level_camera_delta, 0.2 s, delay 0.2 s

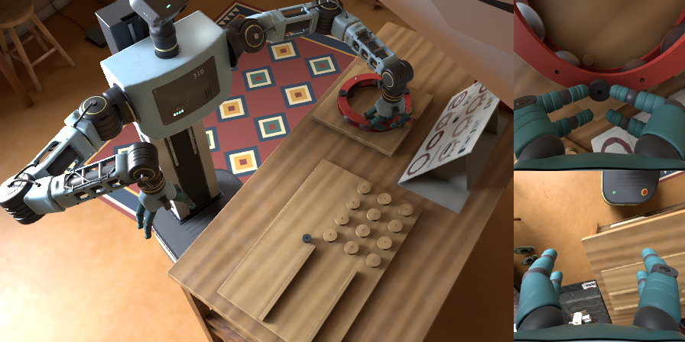R -304 1034 620, 0 100 0, 78 0 62, 112, tips 19 -66 131, 19 66 131, -19 66 131, -19 -66 131. L 321 1194 1011, -1 100 0, 98 1 21, 22, tips 19 19 109, 19 -19 109, -19 -15 108, -19 16 108. Base. Camera 1248, -6 81 58, 100 7 0

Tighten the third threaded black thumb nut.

R500500500500500500500t500500500r500500500 L481500505500620500485t500497499i500502499m500501500r500500500 B500500500
